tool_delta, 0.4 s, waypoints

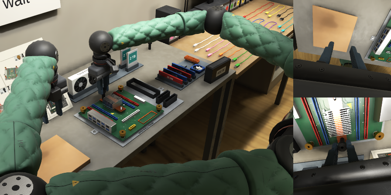R -150 747 1120, 0 100 0, -59 0 -81, 22. L -273 648 819, 1 100 0, 65 -1 76, 42. Camera 823, 2 57 82, 100 -3 0

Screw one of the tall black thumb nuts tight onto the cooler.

R500499501500500600478 L500500500
